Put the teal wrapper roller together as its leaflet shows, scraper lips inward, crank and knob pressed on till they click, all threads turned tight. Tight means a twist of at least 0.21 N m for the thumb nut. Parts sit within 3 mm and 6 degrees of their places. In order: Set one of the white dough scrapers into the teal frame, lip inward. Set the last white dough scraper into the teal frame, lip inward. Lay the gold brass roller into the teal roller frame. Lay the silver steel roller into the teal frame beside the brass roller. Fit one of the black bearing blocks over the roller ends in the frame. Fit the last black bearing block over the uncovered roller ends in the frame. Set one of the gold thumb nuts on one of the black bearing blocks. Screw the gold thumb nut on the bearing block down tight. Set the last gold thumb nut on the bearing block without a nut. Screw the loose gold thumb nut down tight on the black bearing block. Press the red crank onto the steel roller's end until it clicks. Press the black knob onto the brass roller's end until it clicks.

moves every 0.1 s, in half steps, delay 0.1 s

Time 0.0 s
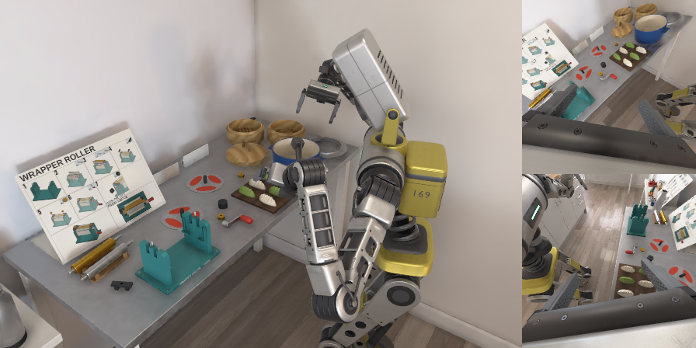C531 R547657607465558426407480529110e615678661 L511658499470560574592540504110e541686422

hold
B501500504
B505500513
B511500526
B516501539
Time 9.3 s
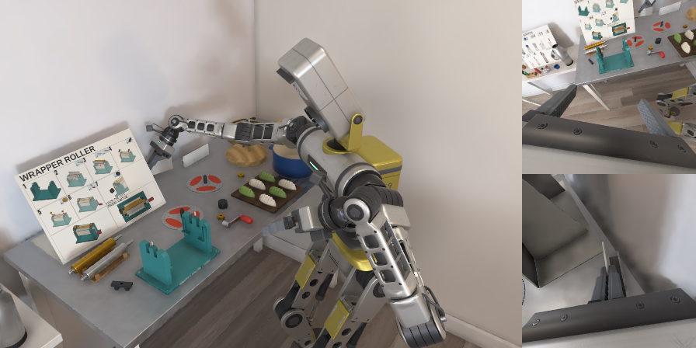C531 R390718629447573457441505581002e488681631 L513658450432560542571540558110e583686406

R575442474493470482500e519484525
R582444466491468482500e523486525
R586448456491468482500
R587448448491470484500
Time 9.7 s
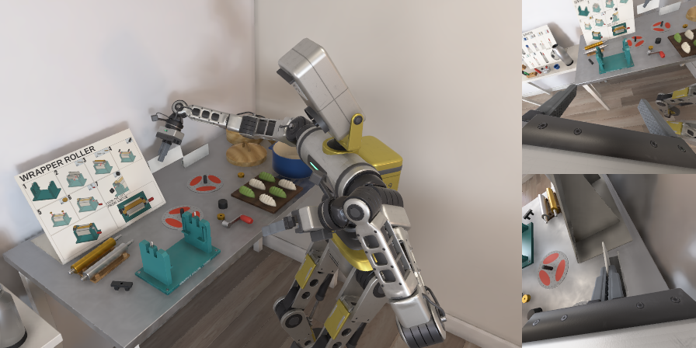C531 R407706622468575442426518565002e494678638 L513658450432560542571540558110e583685406

R583448438491472486500
R575450429491476488500
R568454423492480490500
R562456417492482494500e519492513
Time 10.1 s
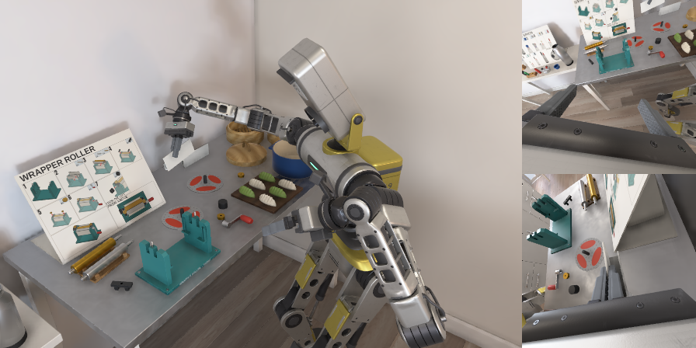C531 R423695607486574434418529550002e501673643 L513658450432560542571540558110e583685406

R552458410494486496500
R542460406496488498500
R535462404496492500500
R529466401496496502500
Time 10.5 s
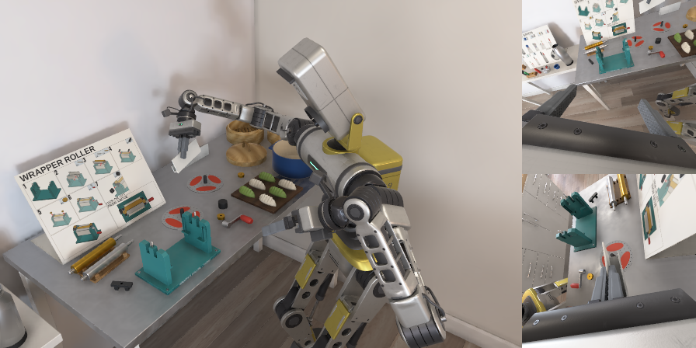C531 R433686587493572431415531542002e501673643 L513658449432560542571540558110e583685406

R525468399498498504500
R519470399498498506500
R513472396498500506500
R511476396500502506500
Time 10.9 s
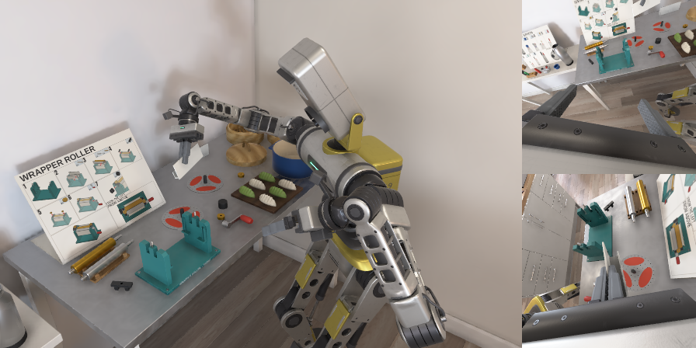C531 R437680564491572431413529540002e494676638 L513658450432560542571540558110e583685406

R509478396500504508500
R507482396500504508500
R507484396502504510500
R507488396502506510500
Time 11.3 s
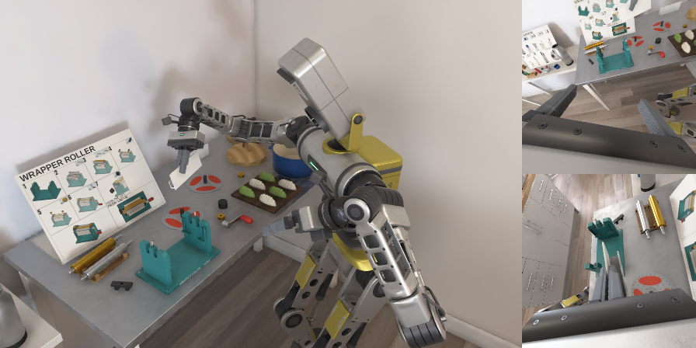C531 R438676541485572432413523543002e481680625 L513658450432560542571540558110e583685406

R507492396502508510500e450510422
R505496396504508510500
R507502396503508512500
R509510398503510512500
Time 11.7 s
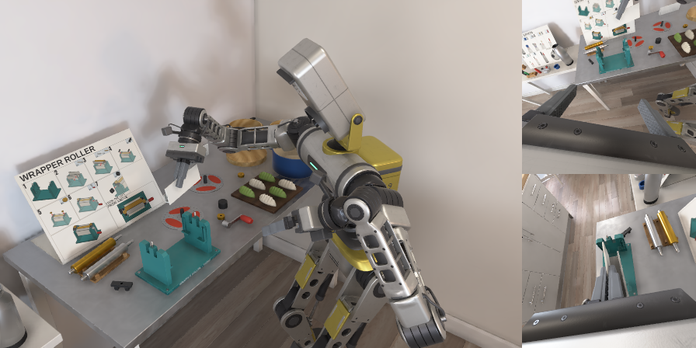C531 R439675518475572435414514549002e471681607 L513658449432560542571540558110e583685406

R511524402503510512500
R510540408503512512500
R509556430503512512500
R508566454503510512500
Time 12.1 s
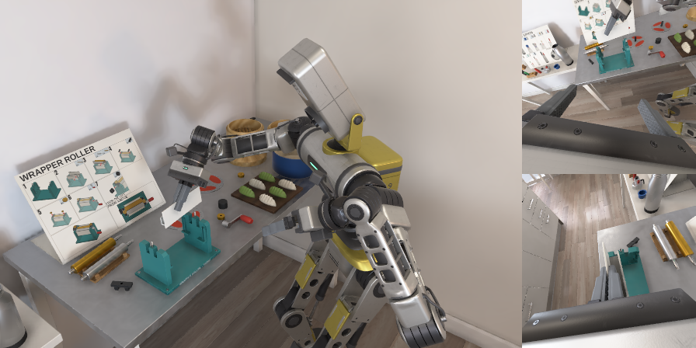C531 R441683498463571440418504556002e467683592 L513658449432560542571540558110e583685406

R505560476504506508500
R502542490
R502522500502502502500
hold
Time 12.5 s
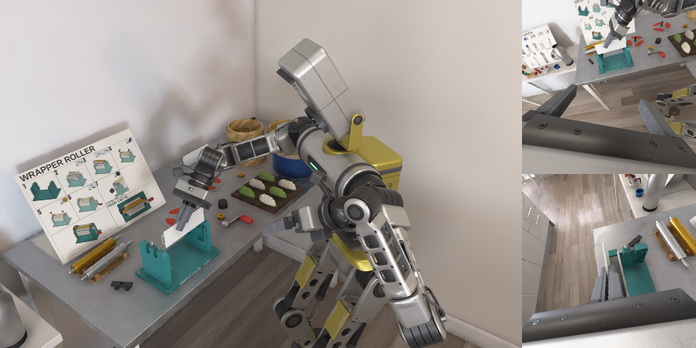C531 R442693495458570443419500559002e468688590 L513658450432560542571540558110e583685406

R500500502500500500500
hold
hold
R500500500
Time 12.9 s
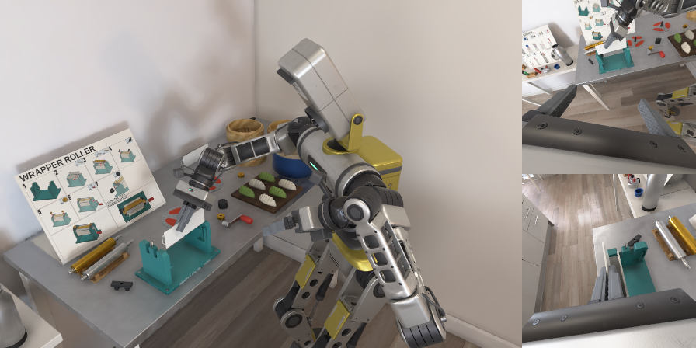C531 R442693495458570443419500559002e468688591 L513658450432560542571540558110e583685406

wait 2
R498502500
R496506500
R496508500502500500500
R498510500
R500510498
